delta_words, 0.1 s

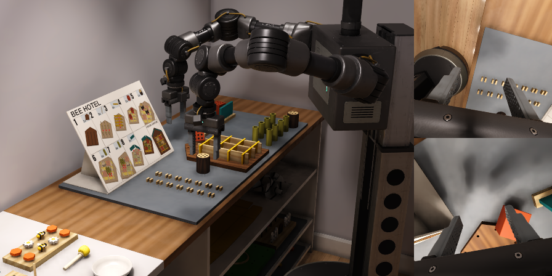R -119 816 2297, 0 100 0, 65 0 76, 68. L -5 719 1712, 0 100 0, -89 0 45, 68. Base. Camera 1681, 0 36 93, 100 0 0

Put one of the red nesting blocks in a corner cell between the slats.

R right 7 down 1 near 3 tipaway 2 cw 3 tipleft 1 L right 0 B500500500
